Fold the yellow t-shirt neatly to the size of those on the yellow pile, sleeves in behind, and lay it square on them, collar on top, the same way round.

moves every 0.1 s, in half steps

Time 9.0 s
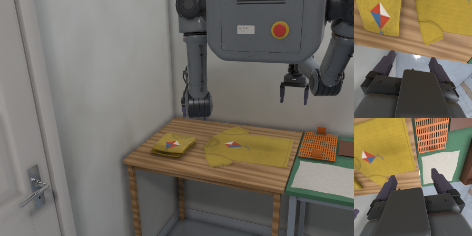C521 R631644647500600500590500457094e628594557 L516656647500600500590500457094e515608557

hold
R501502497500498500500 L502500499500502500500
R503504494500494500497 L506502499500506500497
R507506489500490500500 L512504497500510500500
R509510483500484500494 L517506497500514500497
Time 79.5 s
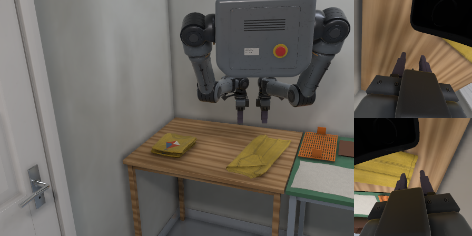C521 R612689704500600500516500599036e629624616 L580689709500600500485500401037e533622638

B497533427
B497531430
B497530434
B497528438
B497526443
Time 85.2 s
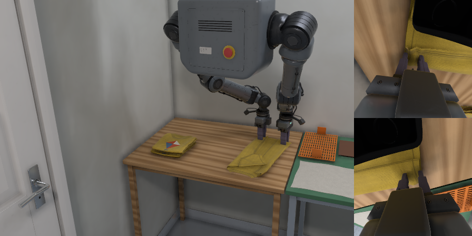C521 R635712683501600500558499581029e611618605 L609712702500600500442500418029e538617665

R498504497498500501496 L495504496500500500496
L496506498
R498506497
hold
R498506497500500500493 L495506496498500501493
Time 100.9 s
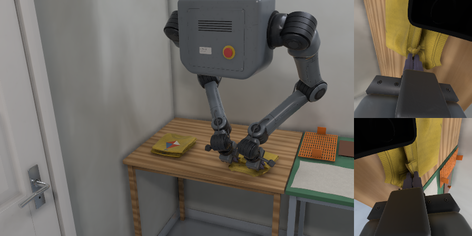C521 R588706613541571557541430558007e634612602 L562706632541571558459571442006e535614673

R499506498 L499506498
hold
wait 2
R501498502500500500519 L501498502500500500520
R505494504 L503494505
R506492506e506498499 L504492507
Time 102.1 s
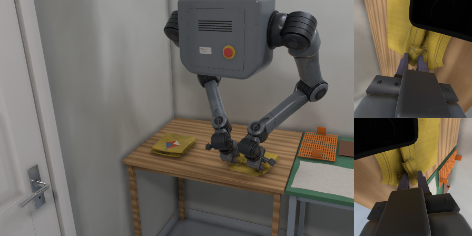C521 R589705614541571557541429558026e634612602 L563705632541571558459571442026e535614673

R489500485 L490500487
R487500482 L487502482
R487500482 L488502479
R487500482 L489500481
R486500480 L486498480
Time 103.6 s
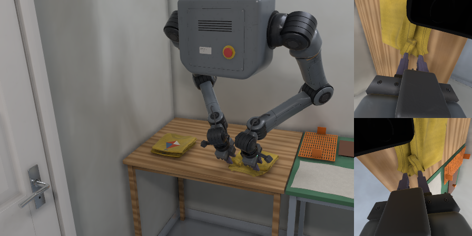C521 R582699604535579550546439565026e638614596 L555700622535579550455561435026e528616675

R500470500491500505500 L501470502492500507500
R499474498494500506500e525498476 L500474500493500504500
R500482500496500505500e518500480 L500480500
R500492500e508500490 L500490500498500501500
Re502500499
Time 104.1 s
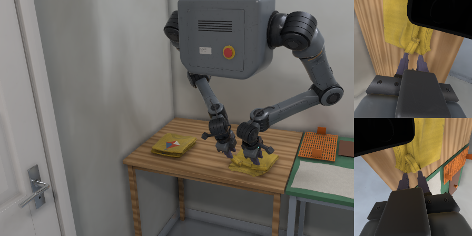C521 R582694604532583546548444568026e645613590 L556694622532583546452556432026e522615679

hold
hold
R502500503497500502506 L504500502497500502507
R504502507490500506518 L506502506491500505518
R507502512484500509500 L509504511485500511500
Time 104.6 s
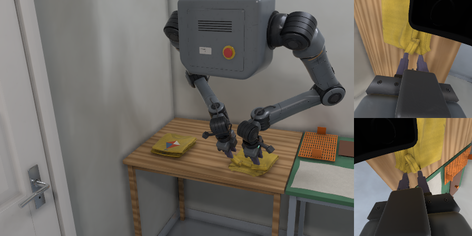C521 R582694604530585543549448570026e647612589 L556694623530585543451553430026e520614681

R510504513482500513528 L510504513482500513529
R508504514481500516500 L510504513480500514500
R507504517480500514515 L513504511479500515509
R505504513480500514500 L512504509479500512500
R506504510481500516506 L511504510479502512505
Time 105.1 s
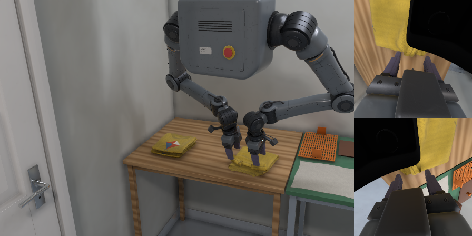C521 R585695608518595525555469577062e653615568 L559695626518595526446531422063e495618679

R509504516483500515500 L512504512482502513500
R511506515484500512505 L510506513484500512505
R511508515484500509500 L513508514485498511500
R512510516484500509504 L512512516487498510504
R512514516487500510500e441526490 L512514516487500510500
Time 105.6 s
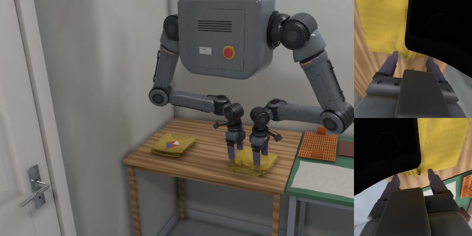C521 R587697612506599509557489581077e636625547 L562697629506599509443511419077e477627651

R511518515487500510500e458518511 L512516516486500508503
R512518512486502508500e461516520 L511518510484498509500
R504518507484502509500 L507518508487498510500
R502518503489500509500 L502518503489500509500
R499518503492500507503 L501516502492500507500
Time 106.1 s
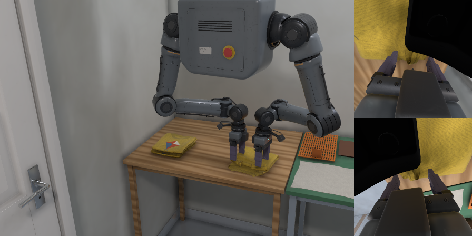C521 R589702614497600496557505582077e627629552 L564702632497600496442495418080e482631628

R502518499495500503500 L501518497
R497520499 L499520498498500501500
R497518499 L496518500
R500516496498500501500 L498516497498500501500
R499510494 L498510497
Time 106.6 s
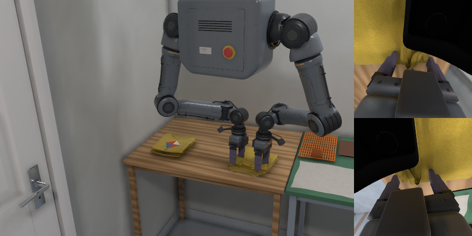C521 R588708613495600493557509581080e628629552 L563707631495600493442492419080e484631630

R495504496 L498504497
R494502494 L496502493
R493502492 L494502490
R491500489 L491502489
R489500485 L490502487
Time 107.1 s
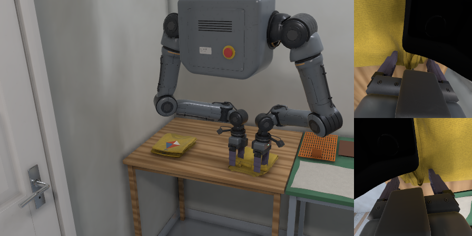C521 R587708612495600493557509582080e628629551 L562708629495600493443492419080e482631631

R488502484 L488500484
R489502481 L486500480
R486500480 L485502479
R483500480 L485500479
R484500477 L483500480
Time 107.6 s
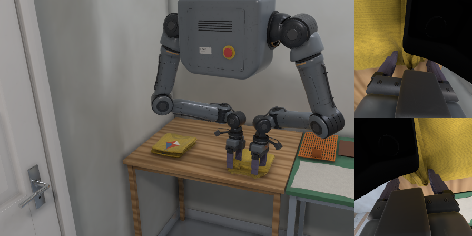C521 R583708606495600493557509581080e629628547 L558708624495600493443492419080e478630633

R486500476 L483502475
R486500480 L488500479
R490500487 L490500487
R494500494
L498500497
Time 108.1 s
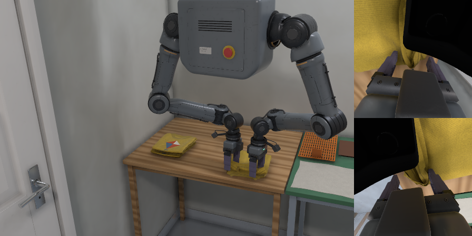C521 R580708602495600493557509581080e629628544 L555708620495600493443492419080e476629635

hold
hold
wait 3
L500502500
hold
L500504500
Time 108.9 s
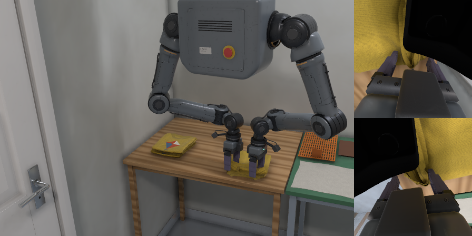C521 R580708602495600493557509581080e629628544 L555709619495600493443492419080e476629635

hold
L500504500
hold
L498504501
hold
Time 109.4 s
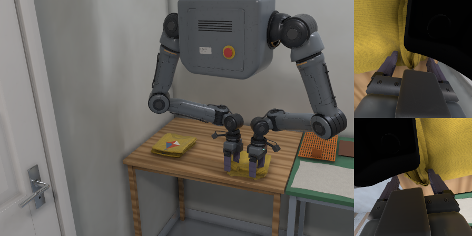C521 R580708602495600493557509581080e629628544 L555709620495600493442492419080e476629636

L499504498
L499504498
hold
L499504498
L499506498
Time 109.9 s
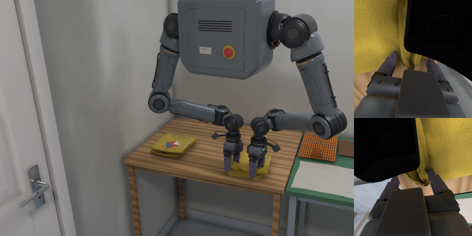C521 R580708602495600493557509581080e629628544 L555710620496600493442492419080e476629636

hold
hold
hold
R500500496
R498500492 L499506498
R496500489
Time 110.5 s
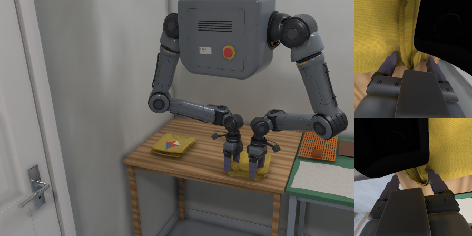C521 R580708601495600493557509582080e629627544 L555710620496600494442492419080e476629637

R495500487
R494502485
R493502483
R493500483
R493500483
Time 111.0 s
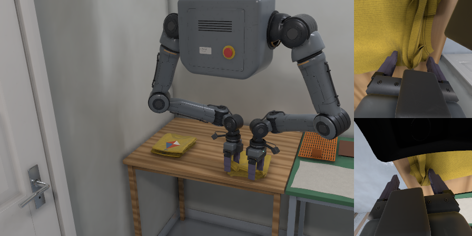C521 R578709597495600493557509581080e631626541 L555710620496600494442493419080e476629637

R493500483
R493500483
R493500483
R493500483
R494500485
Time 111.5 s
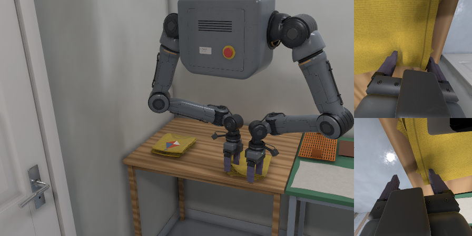C521 R576709592495600493557509582080e632625539 L555710620496600494442493419080e476629637

R494502485
R496502489
R499500494
R498500497
R499500498
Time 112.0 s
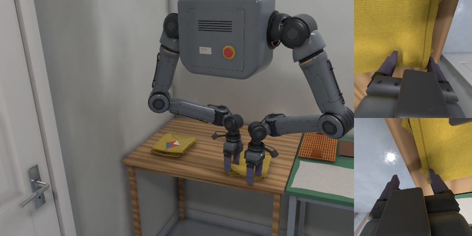C521 R575709590495600493557509581080e634625538 L555710620496600494442493419080e476629637

hold
hold
R500496500
R500490500
R500480500
R500474500
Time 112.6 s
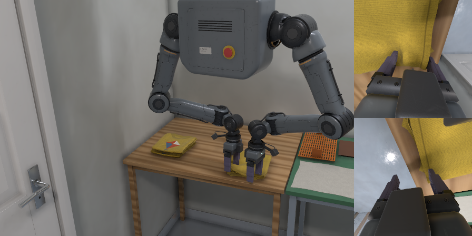C521 R575707590495600493557509581080e632625536 L555710620496600494442493419080e476629637

R500470500
R502466503e441512470
R510464508e403514457
R515462510e364510450
R517470509e364500457
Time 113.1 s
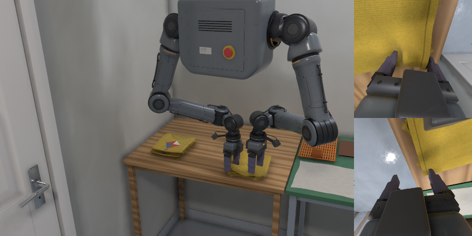C521 R577697592494600494557509582080e610627527 L555710620496600494442492419080e476629637

R514480501e392492470
R511490498e441494486
R504496500e482498497
hold
hold
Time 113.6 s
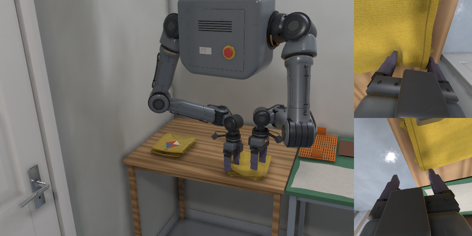C521 R579694592495600493557509581080e595626523 L555710620496600494442493419080e476629637

hold
L497504495
L496504493
L494504490
L492502486
L493502483
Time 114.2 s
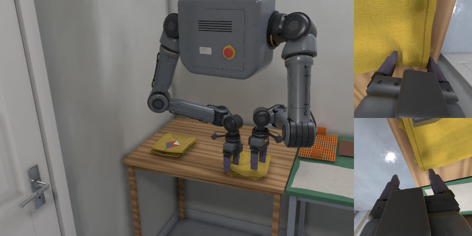C521 R579694592495600493557509581080e596626523 L555710618496600494443493419080e475629638

L492504482
L492504482
L491504480
L491504480
L491502480
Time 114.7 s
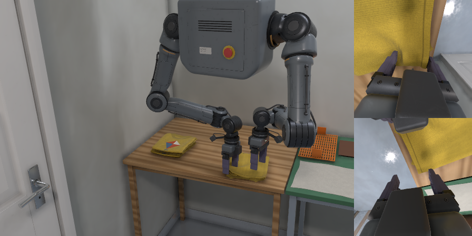C521 R579694592495600493557509581080e596626523 L553710614496600494443492418080e474628639

L491502480
L491504480
L492504482
L492502482
L491502480
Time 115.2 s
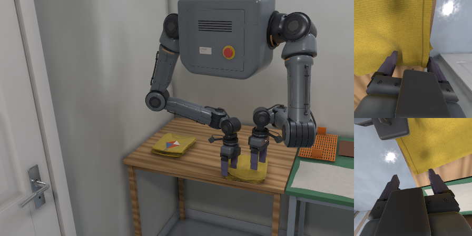C521 R579694592495600493557509581080e596626523 L551710610496600494443492418080e474628641

L491504480
L492504482
L492502482
L490502483
L492504486
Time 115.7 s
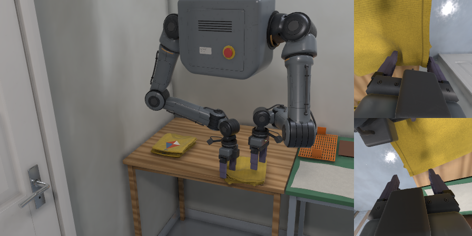C521 R579694592495600493557509581080e596626523 L549710606496600494443492418080e473628642

L496504489
L497502490
hold
hold
hold
hold
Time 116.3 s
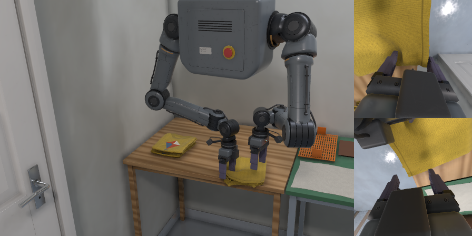C521 R579694592495600493557509581080e596626523 L548710604496600494443492418080e474628643

hold
hold
R498506501
R498516501
R499524503e590502512
R501532502e597496515
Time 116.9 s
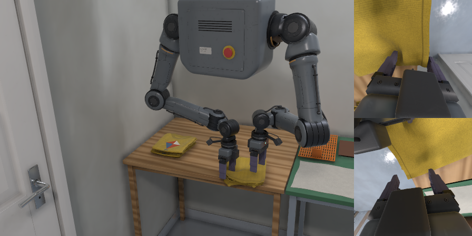C521 R579698593495600493557509581080e607627525 L548710604496600494443492418080e474628643

R499536498e588494520
R498536501e574492524
R498536501
R498534501
R498526501
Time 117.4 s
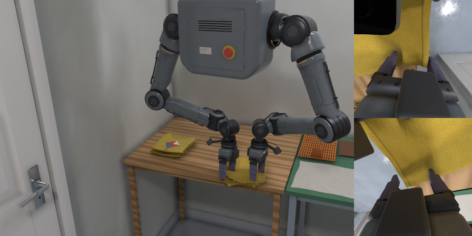C521 R579708593495600493557509581080e626625531 L548710604496600494443492418080e474628642

R498518501
hold
hold
R499500498
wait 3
R500502500
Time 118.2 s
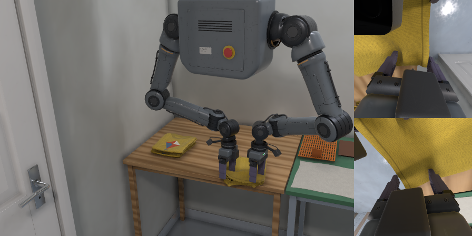C521 R579709593495600493557509581080e628625533 L548710604496600494443492418080e474628642

R500504500 L498504497
hold
hold
R499500498500500500497
R499502498
